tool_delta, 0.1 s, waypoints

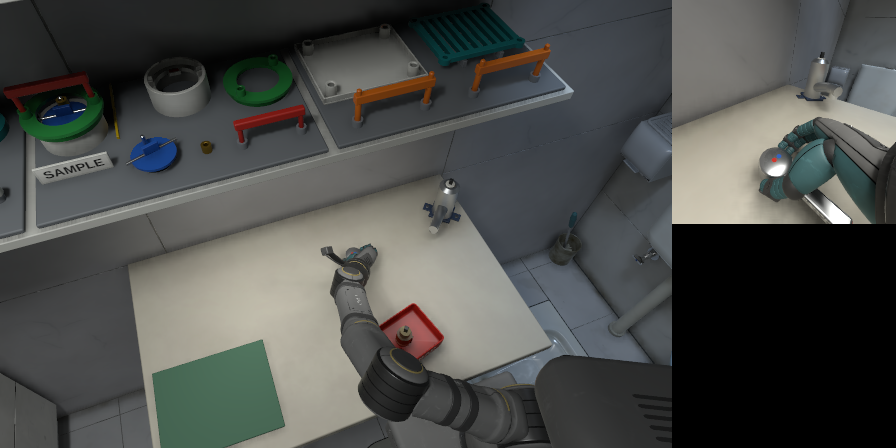R 57 1036 638, -31 80 51, 85 -1 53, 42, tips 13 10 104, 17 66 105, 4 64 106. Base. Camera 1053, 1 81 58, 100 -1 0

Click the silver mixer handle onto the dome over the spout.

R499498502501500500498t500500500i500500500m499495499 B500499500
